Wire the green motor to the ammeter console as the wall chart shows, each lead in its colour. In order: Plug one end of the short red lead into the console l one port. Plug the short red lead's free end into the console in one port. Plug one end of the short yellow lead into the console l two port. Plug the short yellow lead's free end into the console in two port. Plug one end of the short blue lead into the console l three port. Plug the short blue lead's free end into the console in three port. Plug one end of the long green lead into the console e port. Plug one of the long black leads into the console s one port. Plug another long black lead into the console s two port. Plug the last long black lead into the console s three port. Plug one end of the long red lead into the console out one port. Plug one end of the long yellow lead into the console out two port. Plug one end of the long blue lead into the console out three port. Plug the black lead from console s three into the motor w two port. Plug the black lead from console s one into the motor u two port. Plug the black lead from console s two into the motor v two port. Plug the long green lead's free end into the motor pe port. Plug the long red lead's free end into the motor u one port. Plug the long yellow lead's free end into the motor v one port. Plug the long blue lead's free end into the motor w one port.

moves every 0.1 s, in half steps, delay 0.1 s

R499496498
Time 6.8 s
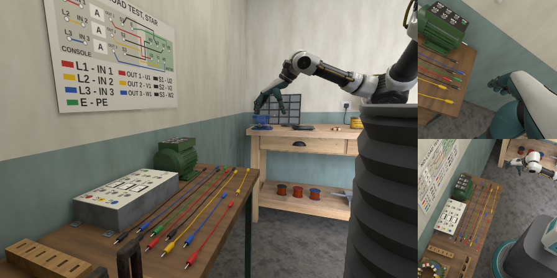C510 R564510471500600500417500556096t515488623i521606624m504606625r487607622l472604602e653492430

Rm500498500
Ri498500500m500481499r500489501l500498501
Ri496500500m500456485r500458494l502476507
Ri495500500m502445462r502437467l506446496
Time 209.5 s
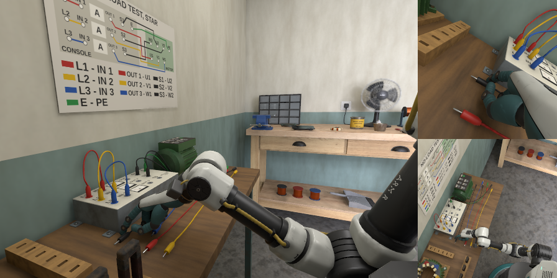C510 R464578360478597491409483538000t533578594i529610621m505540564r490538559l478537554e563572330

R532496485
R537492484
R530480487498498500500
R515462491
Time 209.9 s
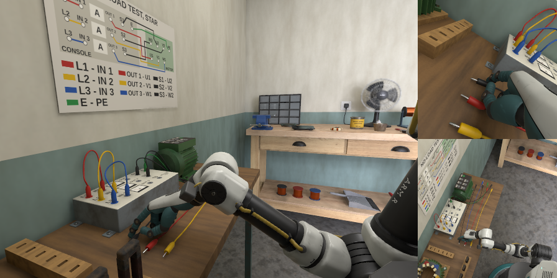C510 R471577357478597490409483537000t533578594i529610621m505540564r490538559l478537554e570573330

R496448501490492498500
R484446508481486493500
R478448515474480489500
R475452517472478489500
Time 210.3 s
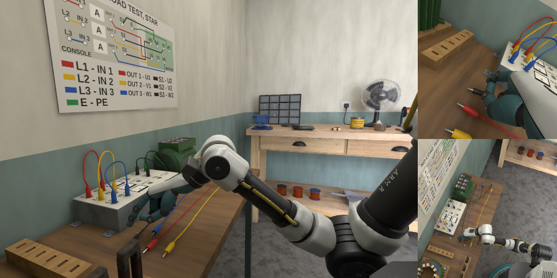C510 R469567358483596478405490531000t533578594i529610622m505540564r490538559l478537554e565567345

R478454513473480491500
R484462508477484492500
R491474504484490496500
R496486501
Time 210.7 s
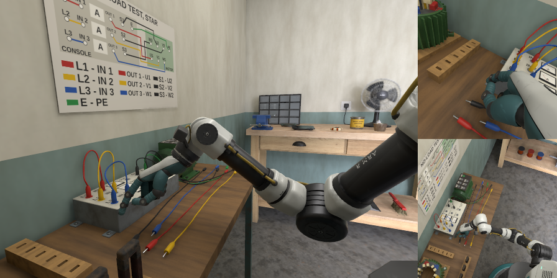C510 R466561360492592462402500521000t533578594i529610622m505540564r490538559l478537554e561560356

hold
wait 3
R500498498
R500500498500498500500
hold
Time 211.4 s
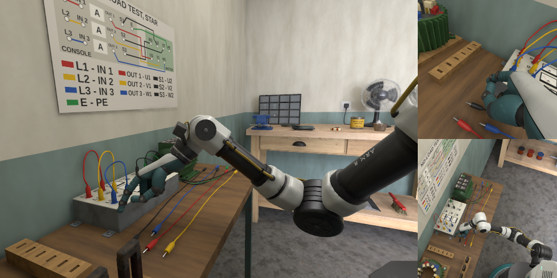C510 R465560360492592461402500520000t533578594i529610622m505540564r490538559l478537554e560558357

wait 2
Rt500498502i499500500
Rt499484515i496499501m500501501
Rt493454531i492497502m501502505r500500502l501500501
Rt488430529i489495503m501502507r501501503l501500502
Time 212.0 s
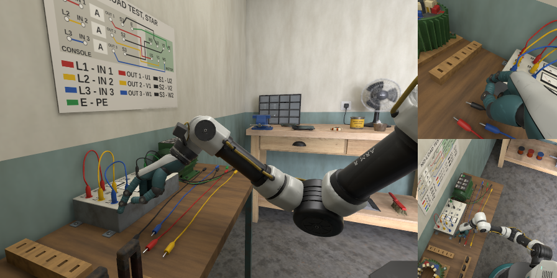C510 R465560360492592460402500519000t533575598i527610622m505540564r490538559l478537554e560558358

Rt486428514i491496501m501501506r500502506l501501504
Rt489457501m500502505r500502505
Rt493475495i498500500m500502504
hold
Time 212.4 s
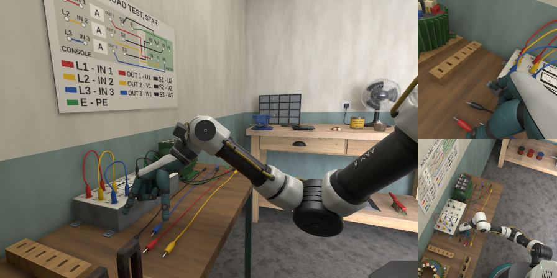C510 R465560360492592460402500519058t519499626i516603625m506542572r490539564l478538558e560558358

Rt498493498r500501501l501501501
hold
hold
R494496499t500515501i500489501
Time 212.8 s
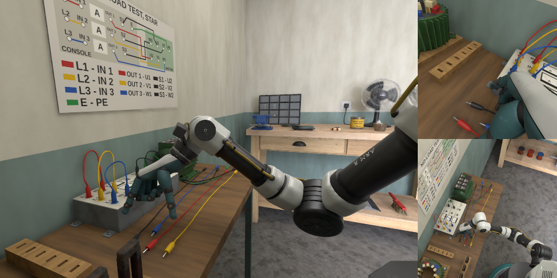C510 R465560360492592460402500519071t515488623i516605624m506544575r490540566l479539559e560558358

R489498501t500511501
R480508505t500512500i499487500
R478520507t500508496i499487489
R480526505t500511489i500486484
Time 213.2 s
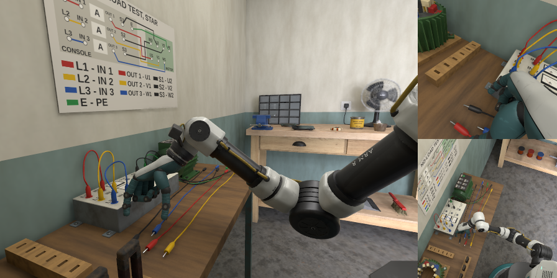C510 R462562361492591460402500519051t515501624i515591625m506544575r490540566l479539559e557558356

R486524505t500512483i501489484
R493512502t501510486i502490492
Rt501512492i502490498
Rt501511497i501488500
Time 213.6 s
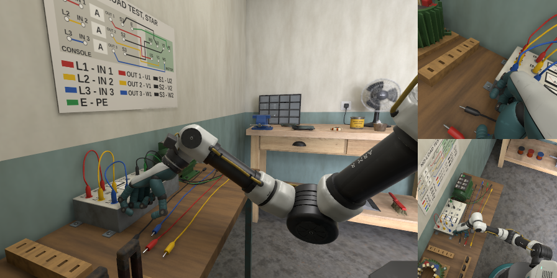C510 R460566362492592461402500519028t516516608i516574608m506544575r490540566l479539559e555559354

Rt501512499i500495500
Ri501495500
Ri501497500
Rt500498500
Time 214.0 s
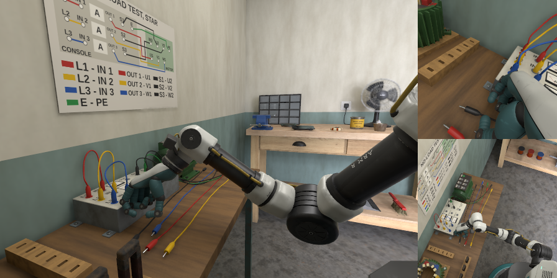C510 R460566362492592460402500519011t517529606i518566608m506544575r490540566l479539559e555559353

Rt500499500
Rt500501500
Rt500501499i500497498m500500499
Rt501507497i501492496m500500497r500500498l500500498
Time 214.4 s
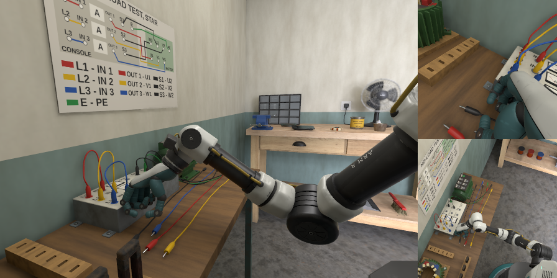C510 R460566362492592460402500519009t517529606i518563608m506544575r490540566l479539559e555559353

Rt501502499i500498499m500500499r500499500l500499500
Rt500501501i499503502m500500501l500500501
Rt500498502r500500501l500500501
hold
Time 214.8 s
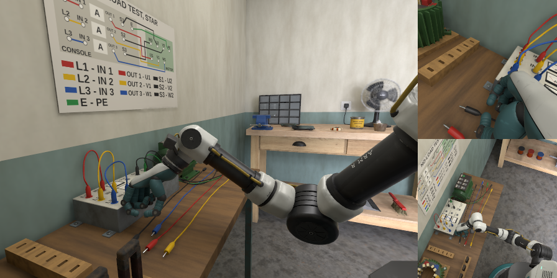C510 R460566362492592460402500519006t518532606i518562607m506544574r490540566l479539560e555559353

hold
hold
hold
R500494498
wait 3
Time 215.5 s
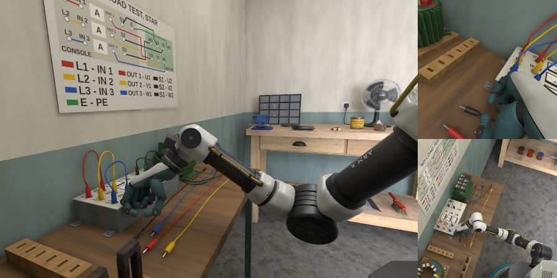C510 R460566362492592461402500519007t518531606i518563608m506544574r490540566l479539560e555559353

R500504494
R497514487502500500500
R493526480
R492534475
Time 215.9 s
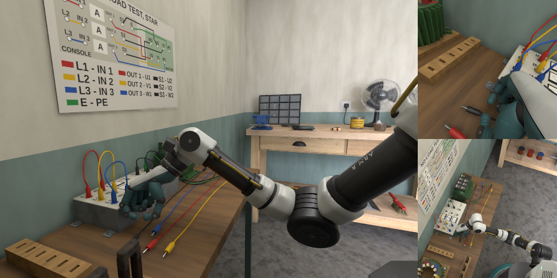C510 R459568361492592461402500519007t518531606i518563608m506544574r490540566l479539560e554560352

R493538480i500501500
R493532486
R496526493502500499500
R499522496
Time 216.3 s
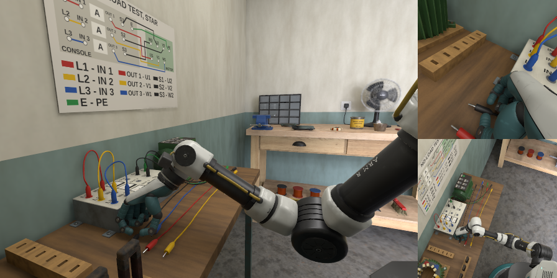C510 R457576358492592461402499519007t518531606i518563608m506544574r490540566l479539560e554563346

R500516498
R502510499t500505500i501495500
R502510499i500495500
Ri500495500
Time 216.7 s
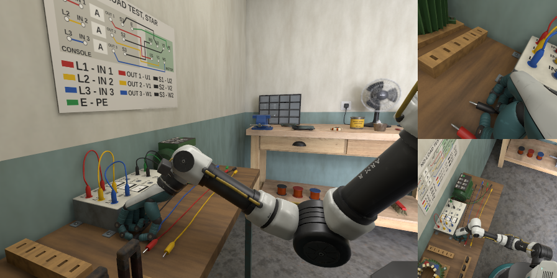C510 R457578358492592462402499519004t518533606i518561608m506544574r490540566l479539560e554564344

Ri500495500
Rt499499500i500499500
Rt499502498i501496498m500500498r500500498l500500498
Rt500506496i502493496m500500497r500500497l501500497
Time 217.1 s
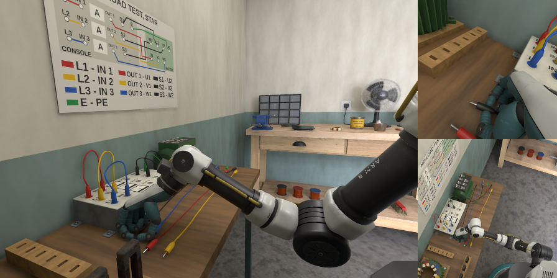C510 R457578358492592462402499519001t519534605i519558607m506544574r490540566l478539559e554564344

Rt499508496i501492496m500500497
R503504497t501512494i502489494m500500497r500500497l501501497
R503498497t501516492i502486492m500500497r500500497
R504486499m500500497l500500498
